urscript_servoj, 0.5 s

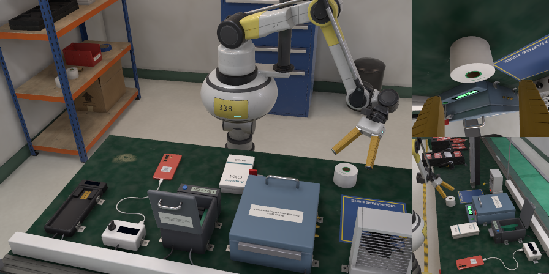R joints -76 71 153 -51 104 -79, 355 483 94, 66 -43 -62, 54 84 -1, 111. Torso joints 191. Camera 1692 391 1033, -80 -26 -54, -28 96 -6
servoj([-1.3179, 1.2389, 2.6637, -0.8818, 1.8203, -1.3771])
rq_move(0)
set_torso([0.191])

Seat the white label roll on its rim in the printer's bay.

servoj([-1.3229, 1.3571, 2.7240, -0.8791, 1.8228, -1.3727])
